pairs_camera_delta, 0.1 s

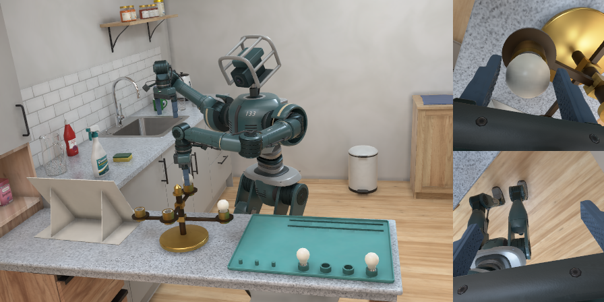R -268 -169 2106, 9 94 32, -69 -17 70, 110. L -161 117 1925, 9 94 33, 1 33 -94, 59. Base. Camera 920, -9 -94 -32

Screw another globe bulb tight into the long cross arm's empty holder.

R: position x=+0 y=+0 z=+0 | L: position x=+1 y=-34 z=-15 rotation rx=-0.5 ry=-1.3 rz=-0.4 | base forward=+0 left=+0 turn_left=+0.0
